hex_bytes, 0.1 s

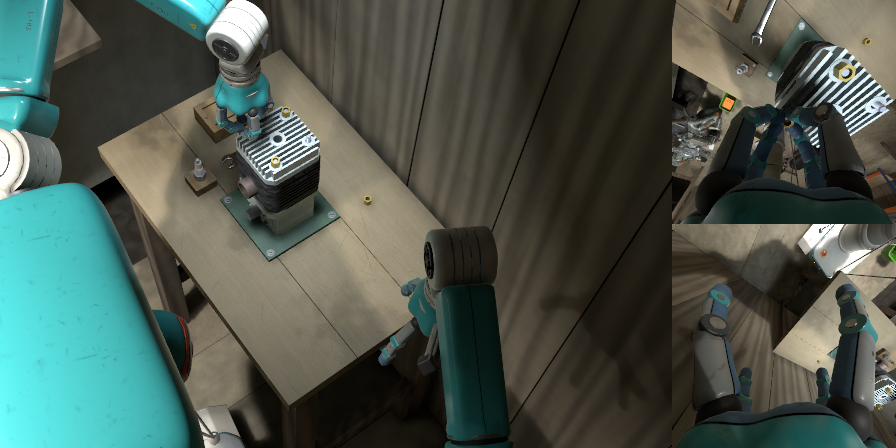R 169 1080 464, 0 100 0, -45 0 89, 126, tips 0 -73 123, 72 0 123, 0 72 123, -72 0 123. L -101 1164 857, 0 100 0, 88 0 47, 6, tips 0 11 120, 6 0 119, 0 -8 120, -13 0 122. Base. Camera 1399, 3 86 50, 100 -4 0

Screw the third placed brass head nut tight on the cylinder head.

8008008008008008000008008008008008008008008008008008008008047FF8008057F8AB0FFF8008008008047FA80D800800800800800800800800800
